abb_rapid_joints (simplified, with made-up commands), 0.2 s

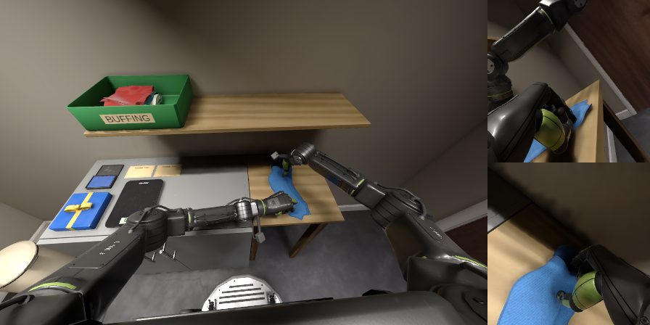R joints 47 37 -58 77 40 -58 39, 585 -237 822, -9 5 -99, 100 -1 -9, 25, tips 15 20 124, 15 78 125, 7 43 73, -10 40 66, -21 39 59. L joints 47 5 -96 69 27 12 22, 386 -231 814, 14 -65 -75, -13 74 -66, 0, tips 21 -44 80, 19 -42 122, 6 -43 74, -10 -40 66, -22 -38 60. Torso joints 474. Base. Camera 101 -8 1441, 66 -5 -75, -8 -100 0
T_ROB_R: MoveAbsJ [47.3,37.3,-58.2,77.2,40.4,-57.6,39.2], v10, fine, tool0;
T_ROB_R: g_MoveTo 25.5;
T_ROB_R: Set_thumb [14.7,20.5,124.3];
T_ROB_R: Set_index [14.7,78.5,125.1];
T_ROB_R: Set_middle [6.6,43.5,73.4];
T_ROB_R: Set_ring [-9.8,40.1,66.1];
T_ROB_R: Set_little [-21.0,39.4,59.4];
T_ROB_L: MoveAbsJ [46.9,5.3,-96.1,69.0,26.8,11.6,21.8], v10, fine, tool0;
T_ROB_L: g_MoveTo 0.0;
T_ROB_L: Set_thumb [20.8,-44.0,80.2];
T_ROB_L: Set_index [18.7,-42.5,121.9];
T_ROB_L: Set_middle [6.0,-43.5,74.1];
T_ROB_L: Set_ring [-10.1,-40.3,66.2];
T_ROB_L: Set_little [-21.9,-38.4,60.2];
Set_torso [474.0];
Set_base [0.0,0.0,0.0];

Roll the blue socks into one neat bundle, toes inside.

T_ROB_R: MoveAbsJ [48.6,35.9,-58.2,74.2,42.4,-58.2,37.1], v60, fine, tool0;
T_ROB_R: g_MoveTo 33.8;
T_ROB_R: Set_thumb [14.7,15.3,124.3];
T_ROB_R: Set_index [14.6,86.8,125.0];
T_ROB_R: Set_middle [6.6,43.5,74.1];
T_ROB_R: Set_ring [-9.9,40.1,66.3];
T_ROB_R: Set_little [-20.8,39.4,59.4];
T_ROB_L: MoveAbsJ [46.8,5.2,-96.2,68.7,26.8,11.7,21.8], v20, fine, tool0;
T_ROB_L: Set_thumb [21.3,-44.6,80.8];
T_ROB_L: Set_index [18.6,-37.6,119.8];
T_ROB_L: Set_middle [5.9,-43.7,73.9];
T_ROB_L: Set_ring [-10.1,-40.4,66.5];
T_ROB_L: Set_little [-21.8,-38.4,60.1];
